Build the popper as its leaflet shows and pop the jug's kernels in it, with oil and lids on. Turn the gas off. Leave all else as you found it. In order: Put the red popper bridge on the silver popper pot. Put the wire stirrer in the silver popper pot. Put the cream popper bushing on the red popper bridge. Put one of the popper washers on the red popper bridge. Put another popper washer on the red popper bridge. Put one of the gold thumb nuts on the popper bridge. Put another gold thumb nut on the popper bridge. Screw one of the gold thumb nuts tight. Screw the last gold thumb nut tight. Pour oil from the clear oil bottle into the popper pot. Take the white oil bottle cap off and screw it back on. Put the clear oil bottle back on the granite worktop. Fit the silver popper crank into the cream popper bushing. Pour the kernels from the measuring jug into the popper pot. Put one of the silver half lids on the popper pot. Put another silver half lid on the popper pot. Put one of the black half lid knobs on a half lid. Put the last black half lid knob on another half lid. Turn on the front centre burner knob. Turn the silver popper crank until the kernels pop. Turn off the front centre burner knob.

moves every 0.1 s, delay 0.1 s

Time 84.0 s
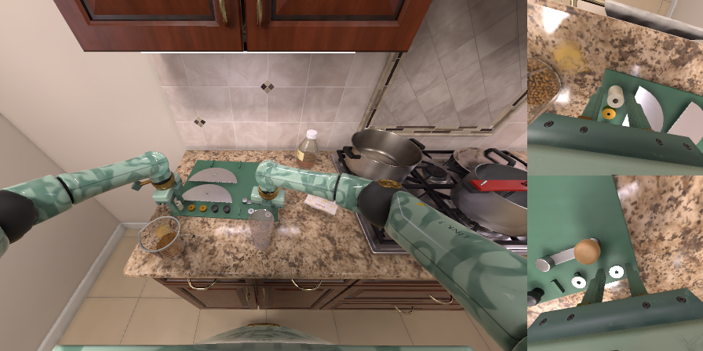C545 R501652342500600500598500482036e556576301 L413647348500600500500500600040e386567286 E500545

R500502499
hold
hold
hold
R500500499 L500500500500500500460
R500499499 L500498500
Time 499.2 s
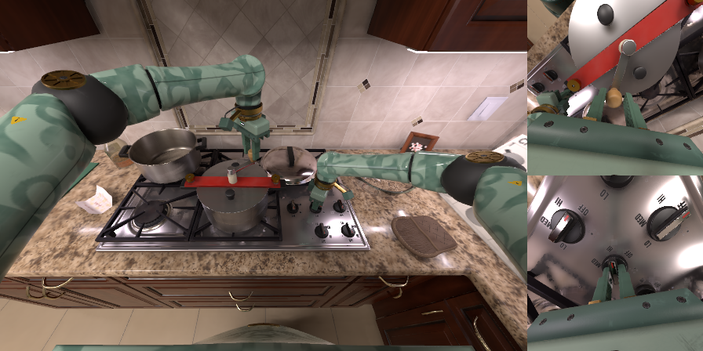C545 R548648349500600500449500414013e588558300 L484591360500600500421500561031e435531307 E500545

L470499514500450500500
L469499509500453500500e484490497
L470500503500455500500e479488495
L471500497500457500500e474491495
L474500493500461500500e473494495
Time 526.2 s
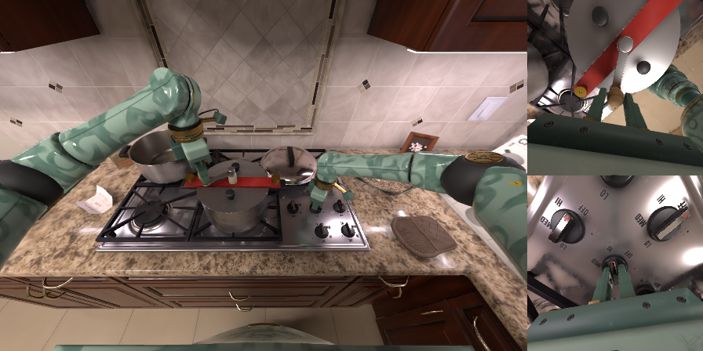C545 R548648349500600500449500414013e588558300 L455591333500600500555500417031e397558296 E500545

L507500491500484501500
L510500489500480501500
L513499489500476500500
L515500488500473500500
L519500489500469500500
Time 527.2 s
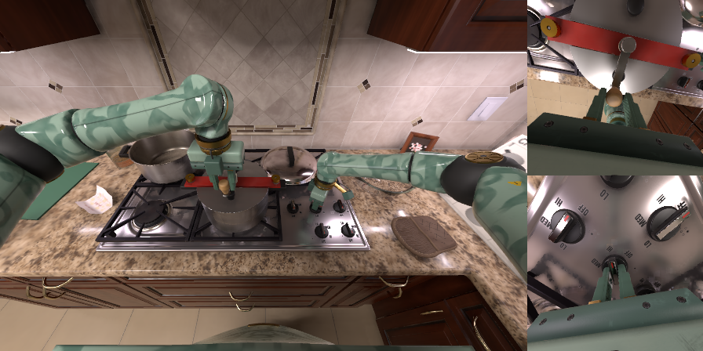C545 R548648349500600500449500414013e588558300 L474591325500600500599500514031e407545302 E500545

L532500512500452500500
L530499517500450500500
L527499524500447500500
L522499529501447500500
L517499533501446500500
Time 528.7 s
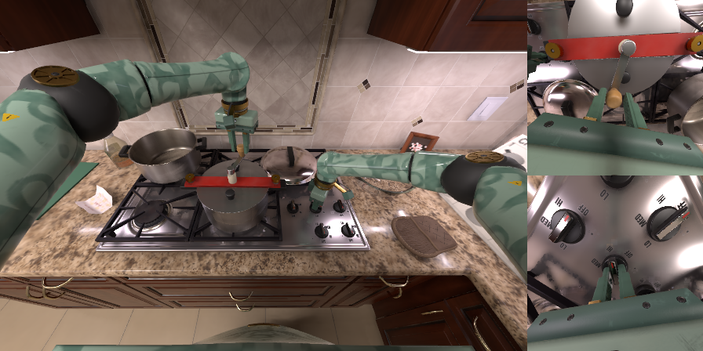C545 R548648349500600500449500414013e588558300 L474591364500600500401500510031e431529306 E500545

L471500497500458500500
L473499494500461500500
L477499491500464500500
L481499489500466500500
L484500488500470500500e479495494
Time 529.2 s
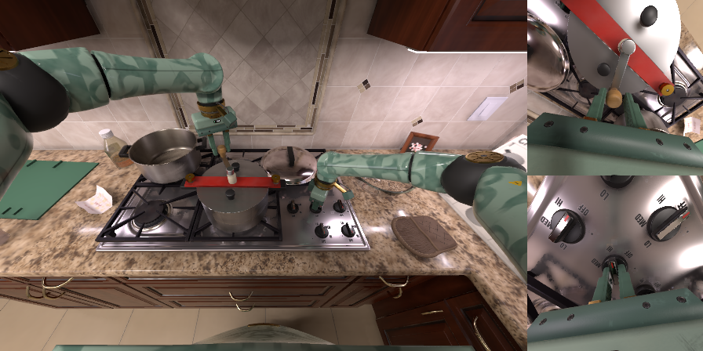C545 R548648349500600500449500414013e588558300 L460591361500600500418500443031e418523303 E500545

L487500488499474500500e480499494
L489500489499478500500e485496494
L493499490500482500500e490495496
L495499491500486500500e492495496
L497499494500491500500
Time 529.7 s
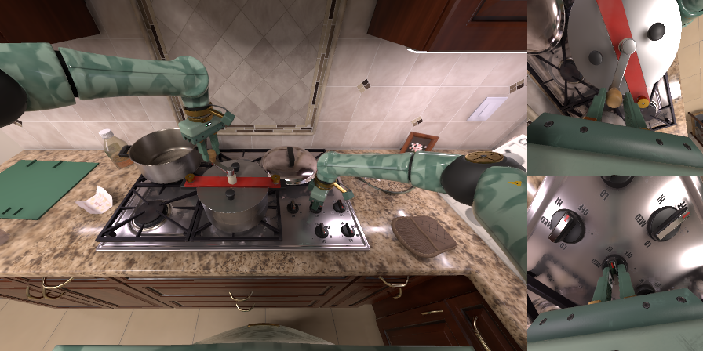C545 R548648349500600500449500414013e588558300 L455591355500600500446501416031e410521300 E500545

L499500497499495500500
L500500499499499501500
L502500501500503501500
L504499504500508500500
L506499507500512500500
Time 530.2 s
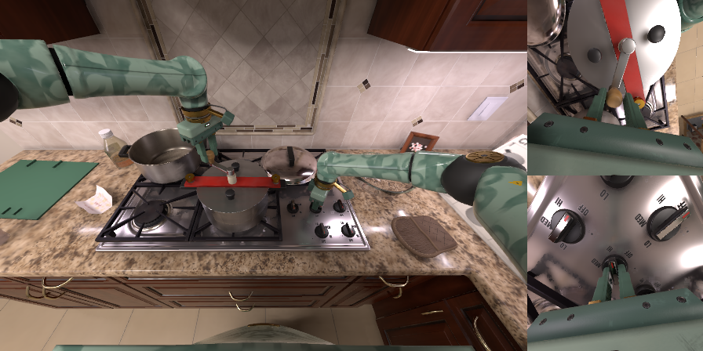C545 R548648349500600500449500414013e588558300 L455591355500600500445500417031e411521300 E500545

L508500509500517500500
L510500510500520500500
L513500511500524500500
L516499511501528500500
L519500511501531500500
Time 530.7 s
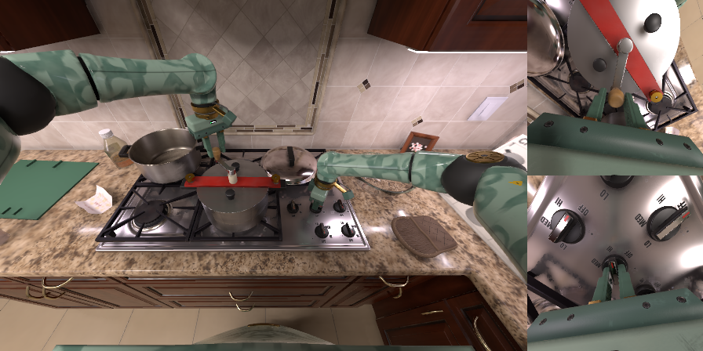C545 R548648349500600500449500414013e588558300 L461591361500600500417500445031e417526304 E500545

L523500510500535500500
L527500507500538500500
L529499504501541500500
L530500499501544500500
L531500494501546500500e519506503
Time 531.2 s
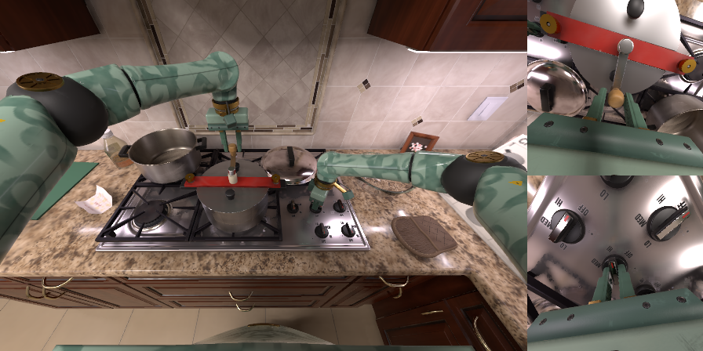C545 R548648349500600500449500414013e588558300 L474591364500600500401500514031e430533307 E500545

L532500488500549500500e516503501
L531500482500551500500
L527500476500552500500
L522500471500553500500
L515500466500554500500
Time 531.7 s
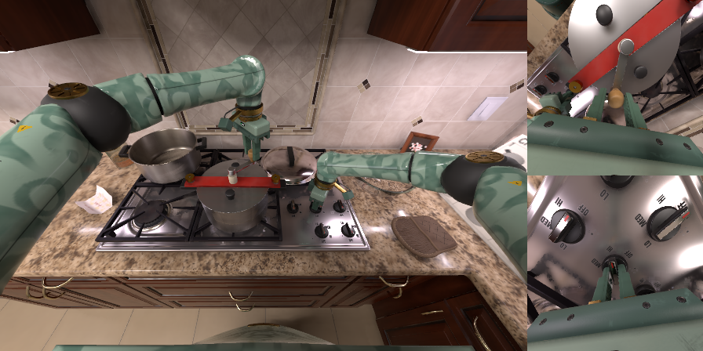C545 R548648349500600500449500414013e588558300 L489591353500600500453500588031e433536308 E500545

L510500463500555500500
L502500463500554500500
L495500463499555500500
L487500465499554501500
L481500468499554501500
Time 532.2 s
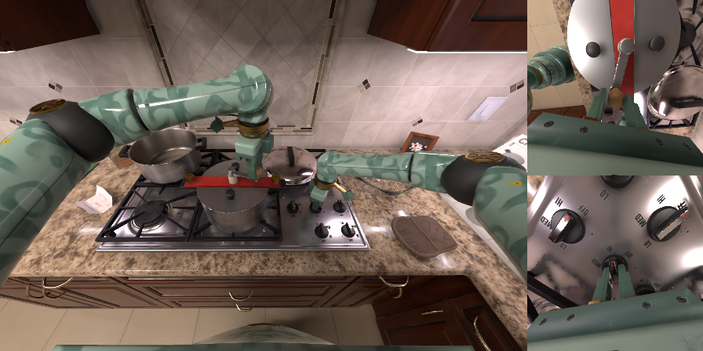C545 R548648349500600500449500414013e588558300 L489591334500600501550499586031e422542307 E500545

L475500473499553501500e469511493
L471500479499551500500
L469501486499549500500
L469501492499547501500
L470500497499545501500
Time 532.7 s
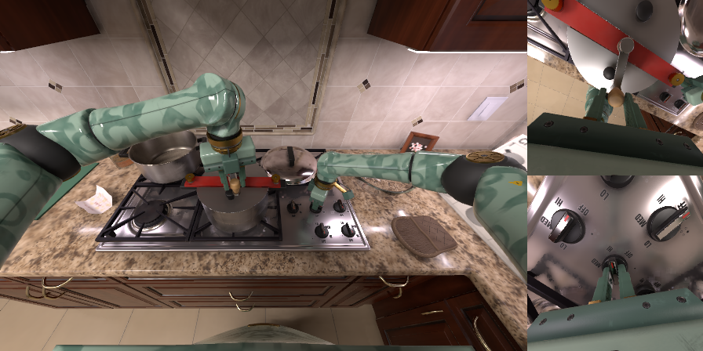C545 R548648349500600500449500414013e588558300 L474591325501600501599499510031e406549302 E500545

L471500501499543501500
L474500506500539501500
L477500509500536501500
L481500511500533500500e494515494
L484500512500530500500e495511495
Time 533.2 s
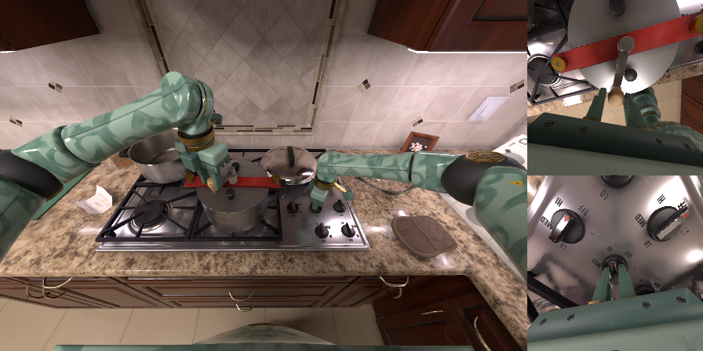C545 R548648349500600500449500414013e588558300 L460591328500600500582500442031e398557297 E500545

L487500511500526500500e496503497
L490500511500522501500
L493500509500518501500
L495500508500514500500e500501500
L498499505501509500500e499498500
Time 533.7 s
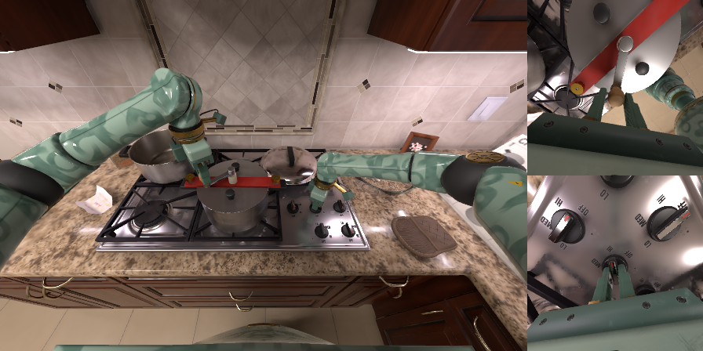C545 R548648349500600500449500414013e588558300 L455591333500600499554499416031e397559296 E500545

L499499503501505500500e499497500
hold
L500500501
hold
hold
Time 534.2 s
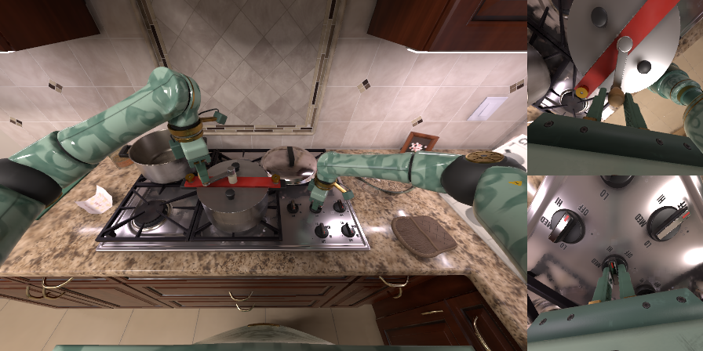C545 R548648349500600500449500414013e588558300 L454591334500600500550500413031e397558296 E500545

hold
hold
hold
hold
hold
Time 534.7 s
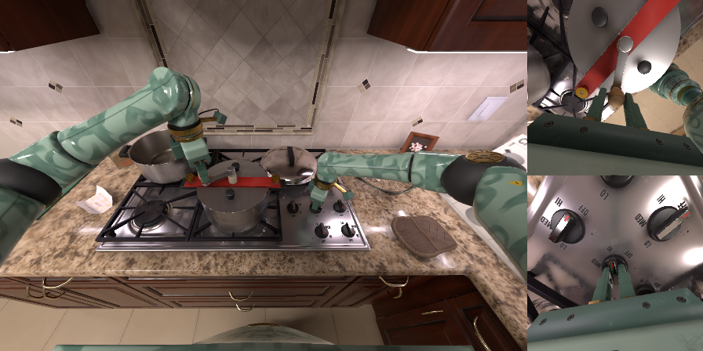C545 R548648349500600500449500414013e588558300 L454591334500600500550500413031e397558296 E500545

hold
hold
hold
L501499499500499500500
L502499497500496500500
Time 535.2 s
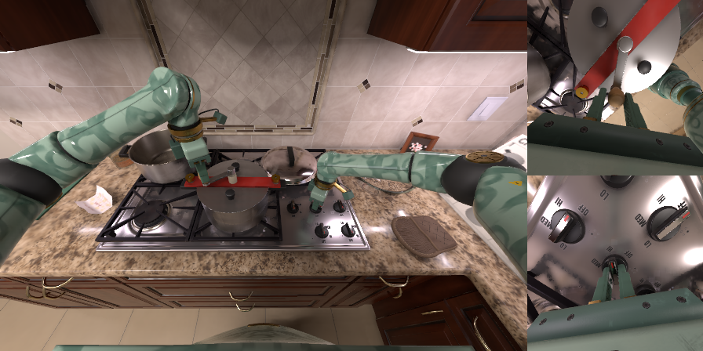C545 R548648349500600500449500414013e588558300 L454591334500600500551500414031e397558296 E500545

L504500495500492500500
L505500493500488500500
L507499491500484500500
L510499490500480500500
L513500489499476500500
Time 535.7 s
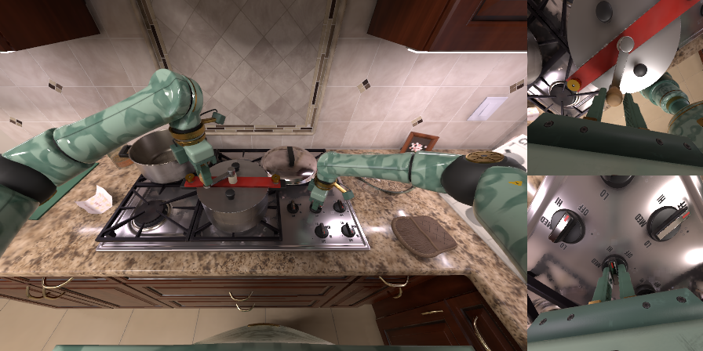C545 R548648349500600500449500414013e588558300 L457591330500600500570500429031e396555297 E500545

L516500488499473500500
L519500488500469500500
L522499489500465501500
L526499492500462500500
L529499496500459500500
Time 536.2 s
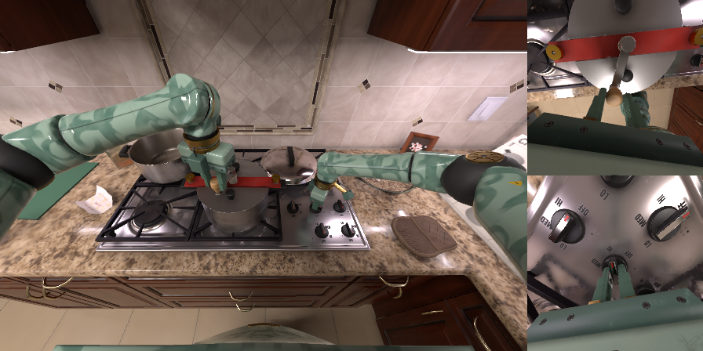C545 R548648349500600500449500414013e588558300 L468591325500600500598500481031e401547300 E500545

L531500501500456500500e524486511
L531500505500454500500e528487511
L531499511500452499500
L531499517500449499500
L527499524500448500500
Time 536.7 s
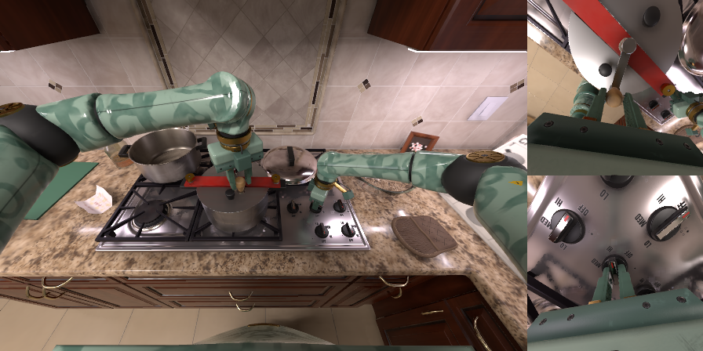C545 R548648349500600500448500414013e588558300 L484591329500600500578500563031e416538305 E500545

L522499529500447500500
L516499533501446500500
L510500536501445500500
L502499538501445500500
L495499537501445500500
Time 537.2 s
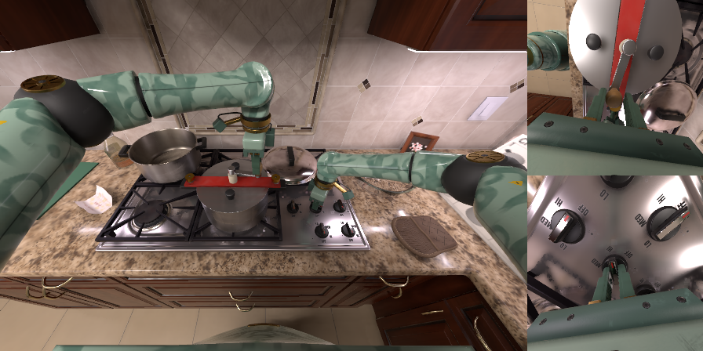C545 R548648349500600500449500414013e588558300 L491591346499600499488501599031e431532307 E500545

L487499535501445500500
L481500532501446500500
L475500527501447500500
L472499521501449500500
L469499514501451500500
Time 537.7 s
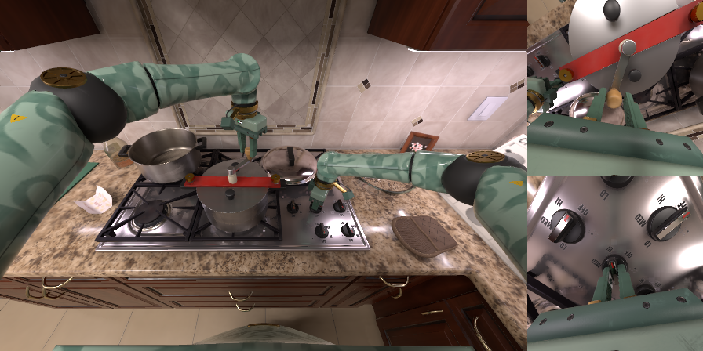C545 R548648349500600500449500414013e588558300 L480591362500600500410500545031e434530307 E500545

L469499508500453500500
L470500503500455500500
L472499498500457500500
L474499493500460500500
L476499491500464500500
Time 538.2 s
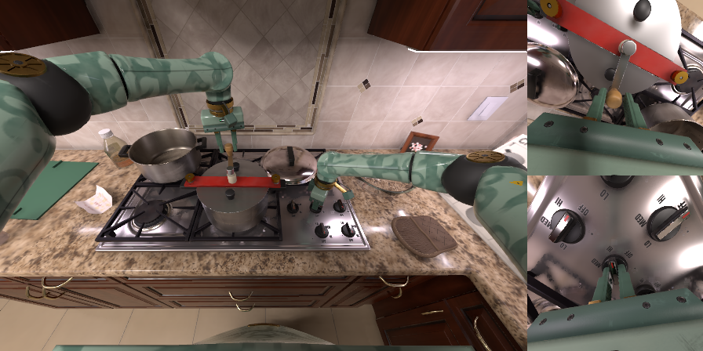C545 R548648349500600500449500414013e588558300 L465591363500600500406500465031e423525305 E500545

L480500489500467500500e477493494
L483500488499470500500e478497494
L487500488499475500500e483497495
L490500489500478500500
L493499490500482500500
